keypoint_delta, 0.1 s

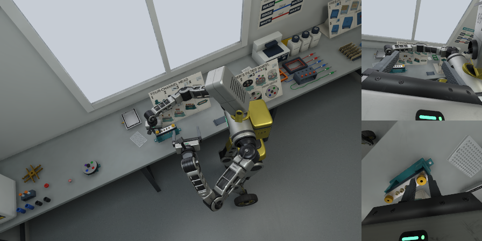R -400 1523 904, 0 100 0, -100 1 -3, 31. L -132 1070 625, -9 25 96, 99 -3 10, 110. Base. Camera 1629, -12 83 54, 99 15 0

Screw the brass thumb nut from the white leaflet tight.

R500500499493499524505499478 L500500500 B500500500
